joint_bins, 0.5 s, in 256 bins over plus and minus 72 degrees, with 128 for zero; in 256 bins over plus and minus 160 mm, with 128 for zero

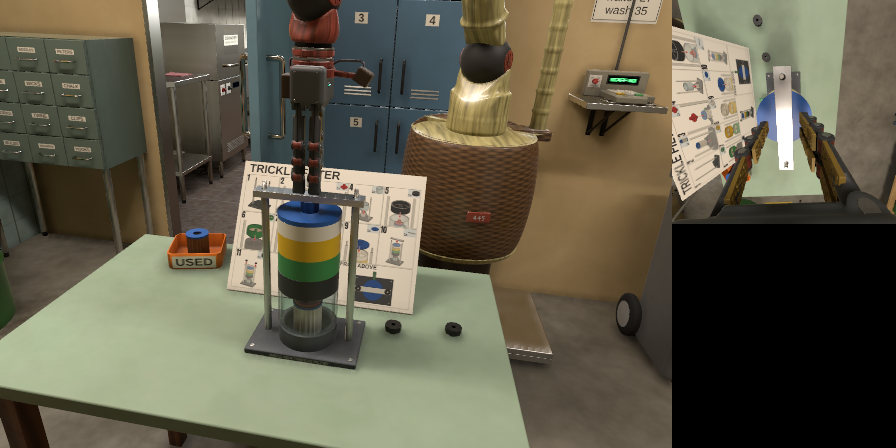R joints 36 28 23 70 0 58 62, 589 -402 333, 0 0 -100, 99 -14 0, 50. Torso joints 305. Camera 1337 -331 572, -92 -3 -40, -5 100 4

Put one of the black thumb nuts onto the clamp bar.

117 110 134 146 128 122 118 97 128
